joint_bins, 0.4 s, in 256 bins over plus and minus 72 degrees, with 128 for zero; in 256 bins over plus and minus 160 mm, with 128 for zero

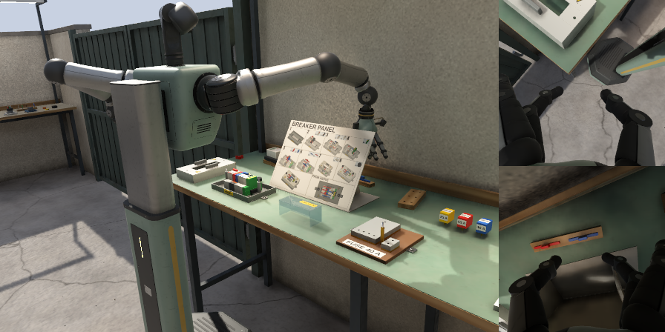R joints 104 32 -127 55 -70 29 -137, 666 -373 138, 1 6 -100, -33 -94 -6, 63, tips 0 -42 144, 23 103 129, 0 39 146, -23 102 129. L joints 70 146 -98 133 -55 26 108, 126 458 134, 26 -40 -88, -86 -52 -2, 58, tips 0 39 145, 23 -103 129, 0 -37 147, -23 -103 129. Torso joints 793. Base. Camera -759 -1220 603, 65 70 -29, 72 -69 -6

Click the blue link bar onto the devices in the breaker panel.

124 124 123 129 133 125 117 128 128 128 128 128 128 128 128 128 128 128 128 128 128 128 128 128 128 128 128 118 128 128 128 128 128 128 128 128 128 128 128 128 128 128 128 128
